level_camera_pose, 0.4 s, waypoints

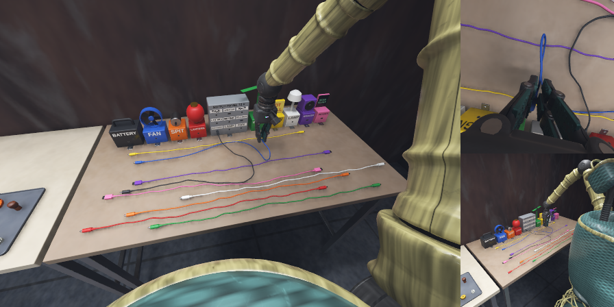R 134 505 626, 0 100 3, -99 0 -15, 11. Base. Head -13 44. Camera 590, 0 70 71, 100 0 0
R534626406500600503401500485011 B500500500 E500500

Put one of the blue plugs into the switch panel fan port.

R521636412499600503402500480000
